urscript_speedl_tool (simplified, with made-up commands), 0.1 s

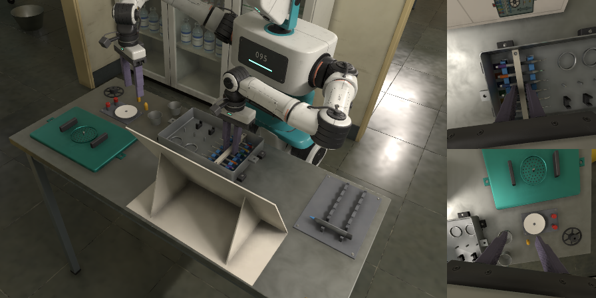R -270 729 1129, 0 100 0, -63 0 77, 70. L 66 825 945, 0 100 0, -83 0 55, 23. Base. Camera 1714, 3 66 75, 100 -5 0

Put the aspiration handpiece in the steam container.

right: speedl(in_tool([0.000, 0.000, 0.000, 0.00, 0.00, 0.00]), a=5)
right: rq_move(116)
left: speedl(in_tool([0.003, 0.000, -0.059, 0.00, 0.00, 0.00]), a=5)
left: rq_move(210)
set_base([0.000, 0.000, 0.00])
